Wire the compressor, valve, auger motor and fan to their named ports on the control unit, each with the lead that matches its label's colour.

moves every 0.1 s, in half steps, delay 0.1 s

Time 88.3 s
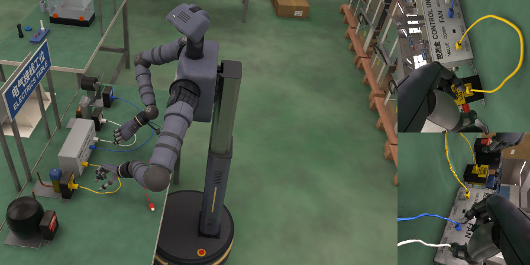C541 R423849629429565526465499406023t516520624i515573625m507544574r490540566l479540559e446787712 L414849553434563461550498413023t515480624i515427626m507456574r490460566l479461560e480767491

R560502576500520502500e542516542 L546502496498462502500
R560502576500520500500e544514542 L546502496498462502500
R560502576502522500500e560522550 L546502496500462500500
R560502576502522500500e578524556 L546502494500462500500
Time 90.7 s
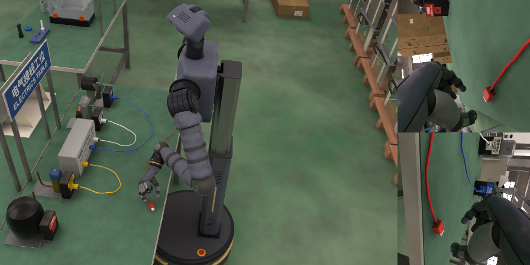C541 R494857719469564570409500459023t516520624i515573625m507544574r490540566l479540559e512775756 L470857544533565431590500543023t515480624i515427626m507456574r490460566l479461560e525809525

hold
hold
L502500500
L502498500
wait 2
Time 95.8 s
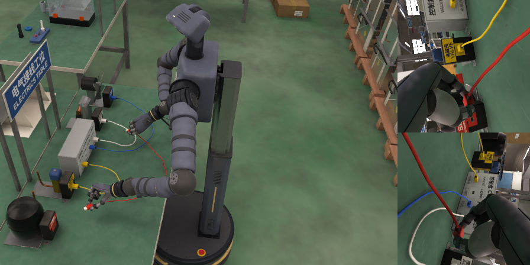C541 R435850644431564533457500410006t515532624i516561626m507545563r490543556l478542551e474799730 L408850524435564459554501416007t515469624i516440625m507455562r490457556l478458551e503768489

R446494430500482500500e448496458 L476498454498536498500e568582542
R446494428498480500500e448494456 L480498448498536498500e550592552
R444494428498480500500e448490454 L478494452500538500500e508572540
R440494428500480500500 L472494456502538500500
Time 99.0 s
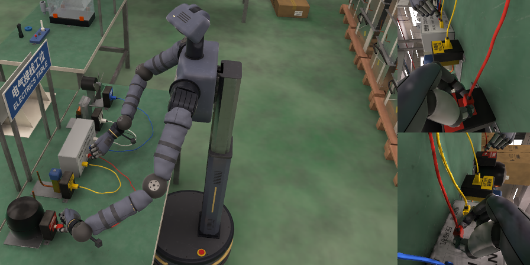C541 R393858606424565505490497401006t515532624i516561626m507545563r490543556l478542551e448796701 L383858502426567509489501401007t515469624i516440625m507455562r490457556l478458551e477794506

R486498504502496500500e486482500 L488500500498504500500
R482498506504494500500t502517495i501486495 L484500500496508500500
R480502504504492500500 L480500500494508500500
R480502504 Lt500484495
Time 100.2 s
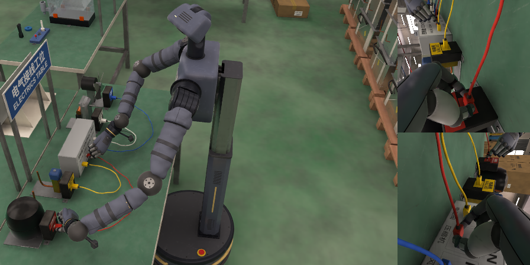C541 R392857607424565500500500400005t518534624i516562625m507545563r490543556l478542551e444791701 L381858502426566511483497401005t517468624i516440625m507455563r490457556l478458551e472793508

R470504508504490502500t500529487 L472502502496508504500t500471487l501500500
R464504508506490502500 L468502504496508504500
R460504510506492502500 L466502504494508502500
R460504510506494502500 L466502504496508502500t501472488i506531485
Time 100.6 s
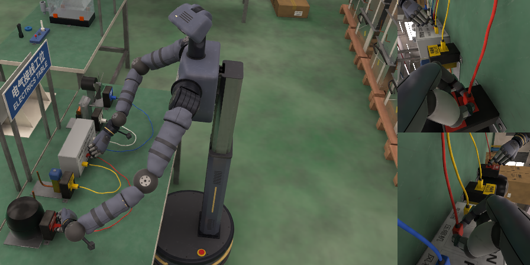C541 R390857607424565496508503400004t520534623i517562626m507545563r490543556l478542551e442787701 L379858502426566513477493403004t518466623i515439626m507455563r490457556l478458551e466791509

R464504508 L466502504498504502500
R464506506502500500500 L468502504498502502500
R466506508 L468502506
hold
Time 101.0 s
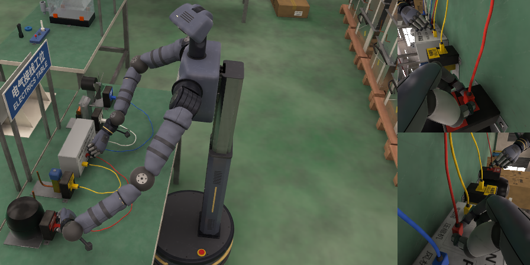C541 R390857607424565495510505401004t521535623i517562626m507545563r490543556l478542551e440785700 L379858502426566514474492404004t520466623i516439626m507455563r490457556l478458551e463790510

hold
R474506504498508502500t498521492i502476490 L476504504504490502500t499479493i504525490
R482506502494516502500t499507498i500491498 L484504504508484502500t499493498i501509498
R490504500490520502500t501499500i501501500 L490502504510482502500t501501500i501499500
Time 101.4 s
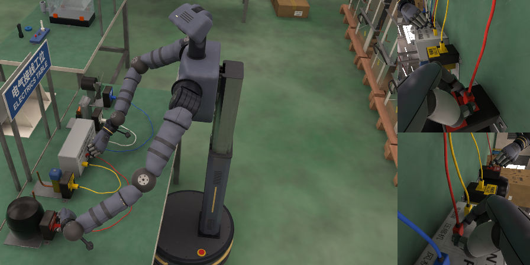C541 R390857607424565497507503400004t520535623i515562625m507545563r490543556l478542551e441786701 L379858502426566512478494403005t519467623i515439626m507455563r490457556l478458551e465791510

R496504500490518502500t501498500i501502500 L496502504510484500500t501501500i501498500
R500504500492514502500t501497500i501503500 L500502504508488500500t500502500i500497500
R506500498t500497500i501503500 L506498502506492500500t500502500i500496500
R516482498498502500500t497489501i500510500m500499505r500498504l500499501 L516480498t497511500i499489500m500501505r500502503l500501501
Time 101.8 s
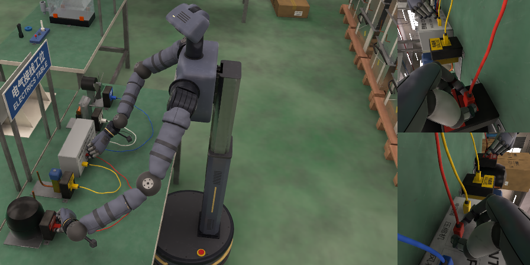C541 R390858607423564502495497400009t521531623i516566626m507545563r490543556l478542551e447794701 L379858503425565509488500401010t520471624i516436626m507455563r490457556l478458551e472793508

R522460498t496490501i499508500m500499506l501498505 L524460496t496512500i499491499m500500506r500501503l501502505
R536444496t496492501i499505500m500500506r500498507l500499504 L536444494t496508500m500500506r500502506l500501504
R550438494t497497500m500500506r500500504l500499503e488474518 L550438494t498501501m499500505r500501503l500501503
R562438494m500499505r500500503l500500502e490480516 L562438494m499501504r500500502l500500502e584462462
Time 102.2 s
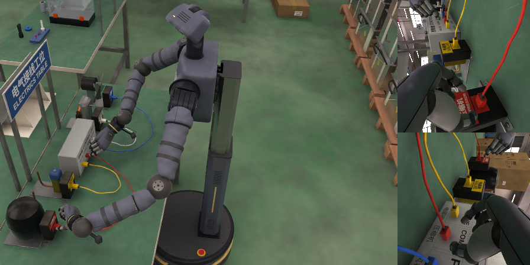C541 R396848606423564501495496400023t517521625i516574626m507544569r490541562l478540555e446792704 L385849501425565509489500401026t516482624i515426625m507455570r490459561l478460555e482790502

R568444496r500500502e498490512 L568444496m500501503r500500502
R558458498t499499500m500500502r500500502l500500502e500496508 L554456500l500500502
R538472498i499499500r500500502 L536470500i500501500m500500501r500500502
R518488498l500500502 L518488498m500500501r500500502l500500502
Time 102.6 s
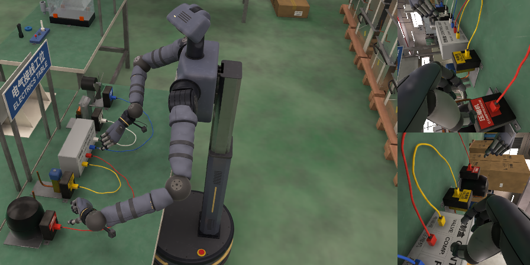C541 R409837605423564501495497400023t516520624i516574626m507543574r490541565l478540558e445789707 L398838501425565509489500401024t516480625i515426625m506456573r490459563l478460557e499782494

Rr500499501l501500501 Lr500500502
R500500500 Ll501500501
Rl501499501 L500500500r500501501
Lr500501501l501501501
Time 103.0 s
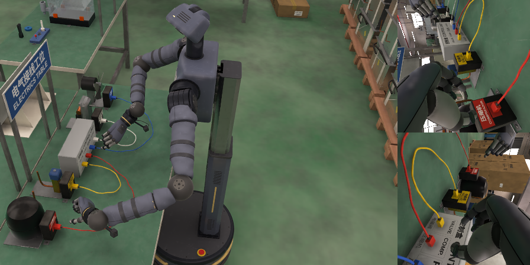C541 R410836605423564501495497400023t515520624i515573626m507544574r490540566l479540559e445789707 L399837500425565509489501401023t516480625i515427625m506457574r490459565l478460559e501780494

hold
hold
hold
hold
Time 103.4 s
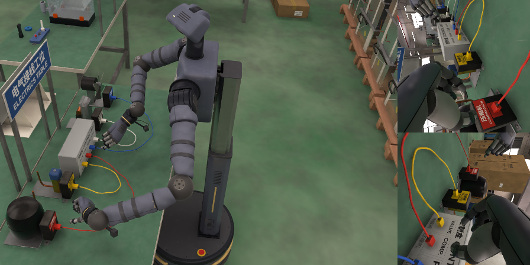C541 R410836605423564501495497400023t515520624i515573626m507544574r490540566l479539560e445789707 L399837500425565509489501401023t516480625i515427625m506457574r490460566l479461560e501780494

R500500500
hold
hold
hold
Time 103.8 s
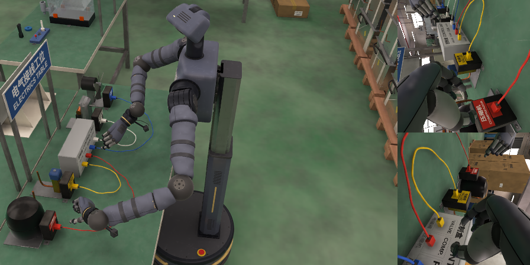C541 R410836605423564501495497400023t515520624i515573626m507544574r490540566l479539560e445789707 L399837500425565509489501401023t516480625i515427625m506457574r490460566l479461560e501780494

done
